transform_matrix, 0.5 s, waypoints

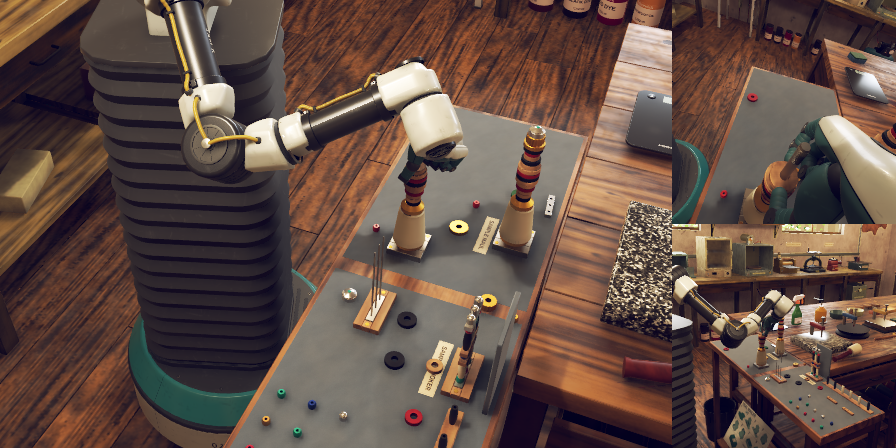R 408 -328 1036, -27 17 -95, 54 84 0, 16, tips 17 24 107, 17 67 108, 6 44 68, -10 41 60, -22 40 55. Base. Camera 332 -1408 1895, -4 74 -67, 100 6 1
matrix: -0.794 0.543 -0.273 0.408 0.514 0.840 0.174 -0.328 0.324 -0.002 -0.946 1.036; gripper: 0.016; thumb: 0.017 0.024 0.107; index: 0.017 0.067 0.108; middle: 0.006 0.044 0.068; ring: -0.010 0.041 0.060; little: -0.022 0.040 0.055
base: 0.000 0.000 0.000

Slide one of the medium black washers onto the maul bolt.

matrix: -0.794 0.543 -0.272 0.407 0.515 0.840 0.173 -0.328 0.323 -0.003 -0.947 1.037; gripper: 0.022; thumb: 0.017 0.022 0.106; index: 0.017 0.073 0.108; middle: 0.006 0.043 0.072; ring: -0.010 0.041 0.063; little: -0.021 0.039 0.058
